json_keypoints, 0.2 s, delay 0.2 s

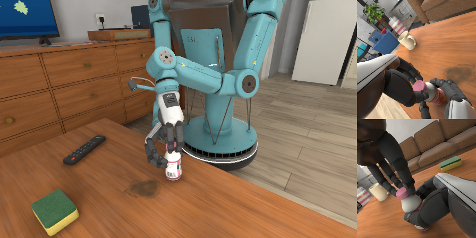R 609 177 503, 20 92 -34, 98 -21 0, 36, tips 16 22 124, 21 74 125, 4 72 125. L 613 180 549, 0 -1 -100, -50 -87 1, 24, tips 18 -26 124, 24 -65 125, 6 -67 125. Camera 941 481 837, -69 -58 -43, -63 78 -3
{"right": {"points": [585.5, 66.5, 543.6, 581.3, 182.8, 502.9, 636.4, 171.2, 503.1], "thumb": [15.8, 21.7, 123.9], "index": [20.5, 73.9, 125.2], "middle": [3.9, 72.2, 124.8]}, "left": {"points": [612.8, 180.5, 668.5, 601.7, 160.5, 548.7, 623.9, 198.9, 548.4], "thumb": [17.5, -26.1, 124.1], "index": [23.8, -64.6, 125.3], "middle": [5.7, -66.5, 125.1]}}

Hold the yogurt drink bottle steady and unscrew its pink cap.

{"right": {"points": [585.3, 65.8, 540.6, 588.2, 180.4, 499.5, 628.9, 171.8, 499.4], "thumb": [18.3, 61.3, 107.9], "index": [20.1, 45.7, 115.8], "middle": [4.4, 56.6, 119.3]}, "left": {"points": [612.9, 180.5, 669.2, 600.3, 158.3, 549.4, 624.9, 200.6, 549.0], "thumb": [19.6, -23.3, 123.5], "index": [23.4, -68.2, 124.6], "middle": [5.1, -67.8, 125.5]}}
